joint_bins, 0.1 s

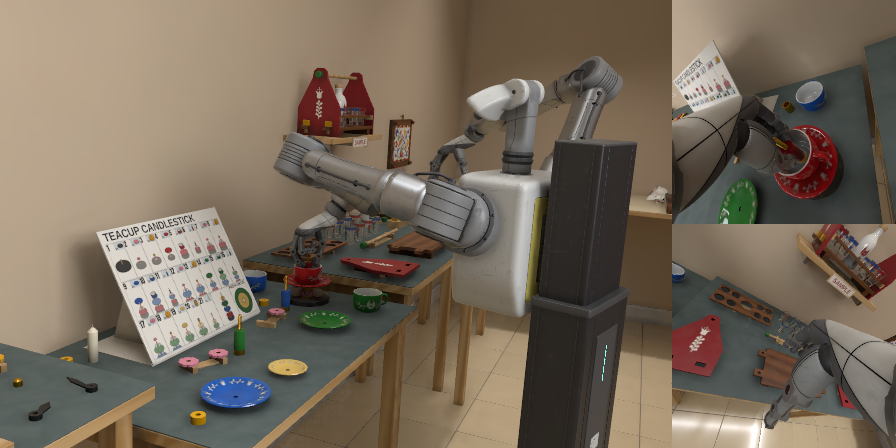R joints 7 145 -31 107 -22 29 156, 503 -487 331, 0 0 -100, 100 0 0, 104, tips 9 -10 133, 25 112 135, 7 113 135, -11 113 131. L joints 100 24 -97 97 77 -96 145, 650 -12 112, 0 0 -100, -62 -79 0, 19, tips 16 -33 135, 26 -69 136, 7 -68 136, -11 -43 71. Torso joints 557. Base. Camera -584 1363 570, 63 -76 -19, -76 -64 5

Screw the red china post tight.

128 128 128 128 128 128 128 255 128 128 128 128 128 128 128 128 128 128 128 128 128 137 123 141 111 146 105 8 129 119 125 127 133 127 128 133 126 128 128 126 128 128 128 128
